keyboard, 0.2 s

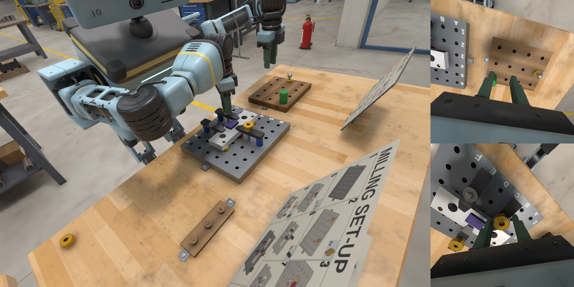R -20 410 658, 0 100 0, -23 0 97, 42. L 162 340 824, -1 100 1, 66 0 75, 34. Base. Camera 508, -10 65 75, 99 15 0

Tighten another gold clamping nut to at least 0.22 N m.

R> q9 x21
